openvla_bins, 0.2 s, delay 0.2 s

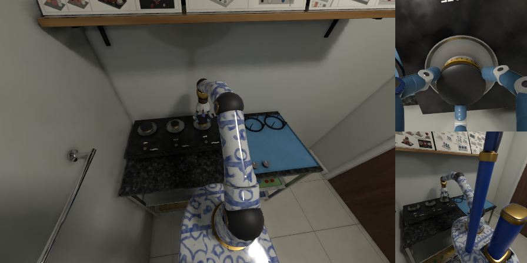R 33 -86 902, 1 64 77, -87 -37 32, 62, tips 0 -39 146, 34 19 146, -34 19 146. Base. Camera 761, 0 -65 -76

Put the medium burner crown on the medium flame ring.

128 131 131 128 128 128 85 128 128 128 128 128 128 128 128 128 128 128 128
